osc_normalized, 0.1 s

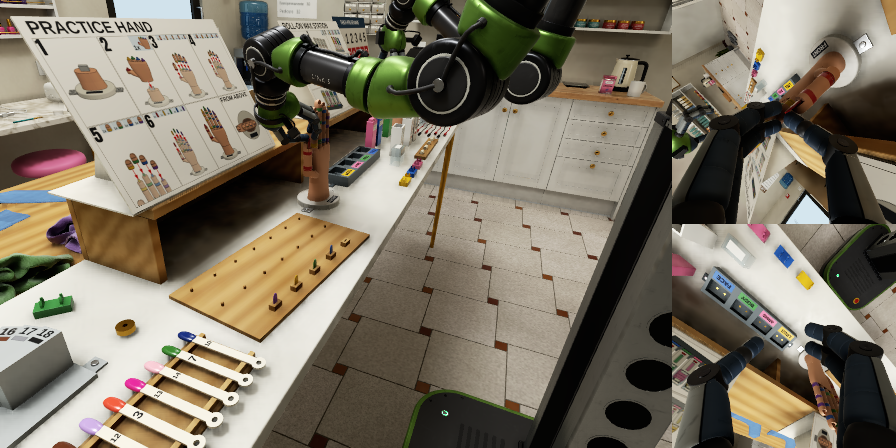R 493 -377 271, 0 0 -100, -75 66 0, 45, tips 0 -31 146, 12 31 147, -12 31 147. L 579 -66 193, -18 -79 -59, 68 33 -65, 1, tips 0 8 144, 12 -11 146, -12 -9 146. Base. Camera 171 727 433, 34 -82 -46, -92 -40 4

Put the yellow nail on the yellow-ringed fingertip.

[0.000, 0.000, 0.000, 0.000, 0.000, 0.000, 0.29, 0.000, 0.000, 0.000, 0.000, 0.000, 0.000, 0.000, 0.000, 0.000, 0.000, 0.000, 0.000, 0.000, 0.000, 0.000, 0.93, 0.000, 0.000, 0.000, 0.000, 0.000, 0.000, 0.000, 0.000, 0.000, 0.000, 0.000, 0.000]
